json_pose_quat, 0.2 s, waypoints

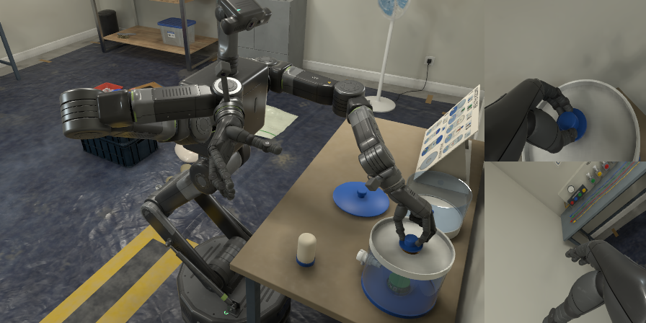R 375 -466 531, 95 -28 -16, -31 -92 -22, 96, tips 15 -12 123, 21 106 124, 4 106 125, -13 107 122, -28 104 102. L 653 -135 196, 15 -20 -97, -99 0 -16, 24, tips 14 -27 124, 24 -65 125, 7 -66 124, -10 -43 56, -22 -42 51. Base. Camera 666 -968 940, -44 70 -56, 86 51 -3
{"right": {"position": [0.375, -0.466, 0.531], "rotation": [0.021, 0.735, -0.194, 0.649], "gripper": 0.096, "thumb": [0.015, -0.012, 0.123], "index": [0.021, 0.106, 0.124], "middle": [0.004, 0.106, 0.125], "ring": [-0.013, 0.107, 0.122], "little": [-0.028, 0.104, 0.102]}, "left": {"position": [0.653, -0.135, 0.196], "rotation": [0.016, 0.695, -0.708, 0.126], "gripper": 0.024, "thumb": [0.014, -0.027, 0.124], "index": [0.024, -0.065, 0.125], "middle": [0.007, -0.066, 0.124], "ring": [-0.010, -0.043, 0.056], "little": [-0.022, -0.042, 0.051]}, "base": [0.000, 0.000, 0.000]}

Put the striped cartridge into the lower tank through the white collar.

{"right": {"position": [0.375, -0.466, 0.530], "rotation": [0.022, 0.735, -0.194, 0.650]}, "left": {"position": [0.654, -0.135, 0.196], "rotation": [0.016, 0.695, -0.708, 0.127], "gripper": 0.008, "thumb": [0.018, -0.058, 0.112], "index": [0.021, -0.050, 0.120], "middle": [0.006, -0.050, 0.118], "ring": [-0.011, -0.042, 0.056], "little": [-0.021, -0.041, 0.052]}}
